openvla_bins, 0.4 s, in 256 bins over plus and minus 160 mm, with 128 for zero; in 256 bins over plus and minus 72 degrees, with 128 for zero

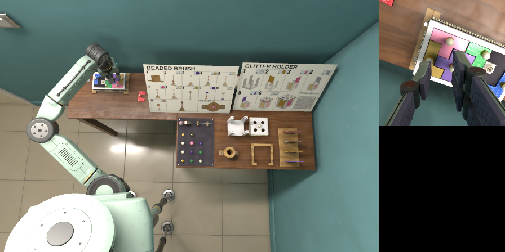R -371 -246 1245, -1 17 98, -94 33 -7, 25. Base. Camera 1296, 1 -18 -98

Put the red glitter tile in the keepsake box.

188 169 151 128 121 88 64 128 128 128
